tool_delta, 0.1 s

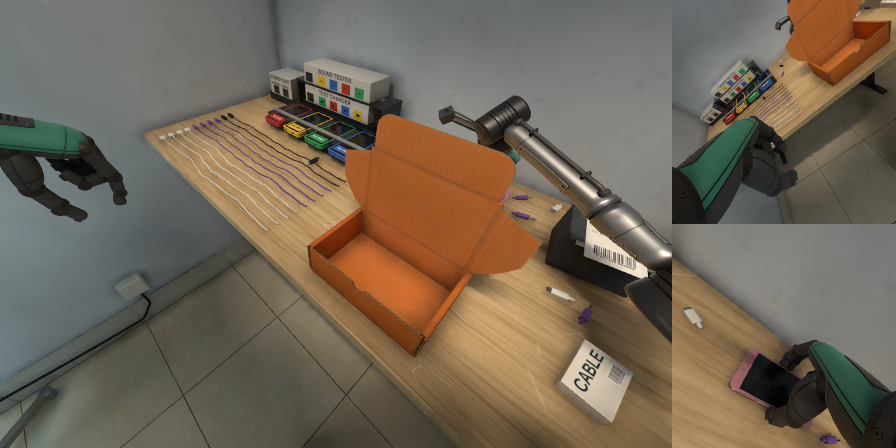R 342 380 521, 2 100 2, 70 -3 71, 65, tips 15 5 124, 24 85 126, 6 86 125, -10 40 58, -21 40 52. L -329 236 273, 1 100 0, -74 1 -67, 18, tips 15 -24 124, 15 -71 126, 6 -43 74, -10 -41 66, -22 -39 60. Base. Head 0 31. Camera 1195, 0 71 71, 100 0 0

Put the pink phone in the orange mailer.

R500501494500500500480t501516499i499492499m500496499r500501499l500501499 L500500500500500500501t500500500i500500500m500500500r500500500l500500500 B500500500
